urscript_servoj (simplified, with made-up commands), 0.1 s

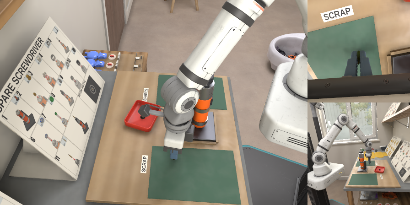R joints -55 36 106 0 38 41, 364 426 46, 0 0 -100, 23 -97 0, 5. Torso joints 450. Camera 201 911 734, 31 -65 -70, -90 -43 1
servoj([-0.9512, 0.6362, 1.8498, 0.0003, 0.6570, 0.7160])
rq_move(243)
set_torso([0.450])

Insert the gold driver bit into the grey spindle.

rq_move(255)
